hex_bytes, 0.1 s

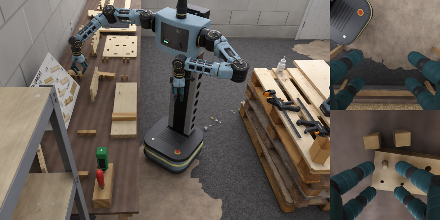R -553 1062 1650, 0 100 0, -100 0 2, 24, tips 19 -20 131, 19 20 131, -19 20 131, -19 -20 131. L 116 945 1251, 2 100 0, 7 0 -100, 54, tips 19 35 131, 19 -35 131, -19 -35 131, -19 35 131. Base. Camera 1105, 3 65 76, 100 -5 0

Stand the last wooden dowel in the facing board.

80080080A800800800C9180080080080080080080080080080080080080080080080080080082F800800800800800800800800800800800800800800800
